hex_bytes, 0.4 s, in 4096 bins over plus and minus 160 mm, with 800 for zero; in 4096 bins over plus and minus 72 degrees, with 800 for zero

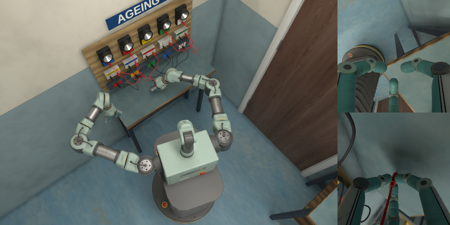R -167 1460 941, -63 78 7, 29 32 -90, 8, tips 0 -13 145, 10 6 145, -11 6 145. L -423 1399 681, 0 100 1, -59 -1 80, 29, tips 0 22 132, 19 -11 133, -20 -12 132. Base. Camera 2298, -3 89 45, 100 3 0

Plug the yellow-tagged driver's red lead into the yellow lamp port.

83E8197E577E8ED7FBFFF800800800800800800800800800800800800800800800CC2800800800800800800800800800800800800
